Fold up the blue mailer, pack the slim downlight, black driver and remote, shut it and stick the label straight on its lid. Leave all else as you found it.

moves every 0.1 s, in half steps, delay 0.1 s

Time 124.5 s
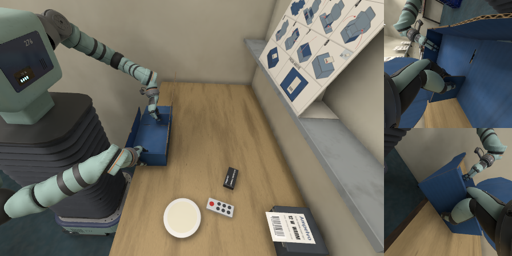C544 R459648351533594506502493600005t511531603i518547604m503548604e383615292 L466643413542590494514500599000t513466604i517457606m505457605e402602488

Rt500499500i500502500m500502500
Rt500499500i500503500m500503500
Rt500498500i500503500m500503500
Rt501491501i500509501m500509501
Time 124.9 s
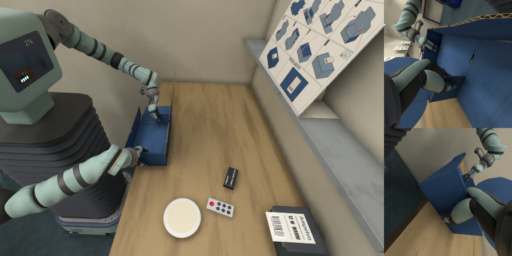C544 R459649351533594507502492600010t511528603i518550604m503551604e383615292 L466643413542590494514500599000t513466604i517457606m505457605e402602488

Rt502485501i500512501m500511501
Rt502489501m500510501
hold
Ri500502500m500502500
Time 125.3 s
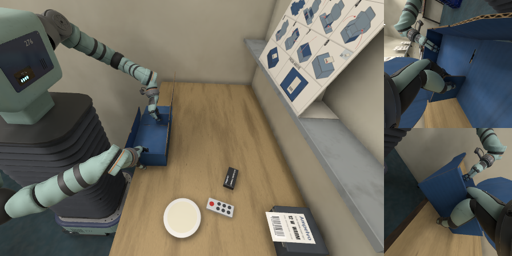C544 R459649351533594507502492600033t512516605i518561605m503562606e383615292 L466643413542591494514500599000t514466604i517457606m505457605e402602488

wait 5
R502522494
R502524494i500501500
R504526494
R504528492500496498500
hold
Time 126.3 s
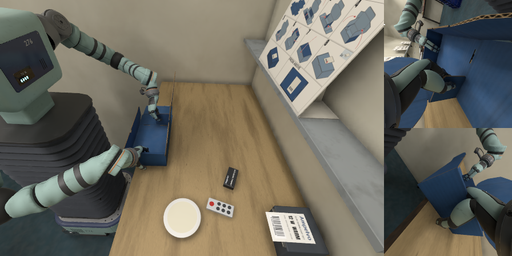C544 R459649351533594507502492600036t513515605i518563605m503563605e384615292 L466643413542590494514500599000t514466604i517457606m505456605e402602488

hold
hold
R504506490m500501500 L502500498t502486494i499510496m500503498
R504486488t500499500i499501500m500502500 L500500500t499500500i500501500m500501500
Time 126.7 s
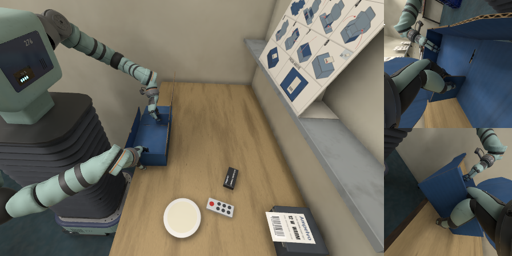C544 R459649351532594507501493600036t513515605i518563605m503563605e384615292 L466643413542590494514500599000t514466604i517457606m505456605e402602488

R504464492504498502500 Lt500501500i500499500m500499500
R502444496504498512500i500501500 Lt500501500i500498500m500498500
R500434502502498524500 L498498502t500501500m500498500
R502432506500496532500t500499500i500501500m500501500 Lt500502500i500497500m500497500
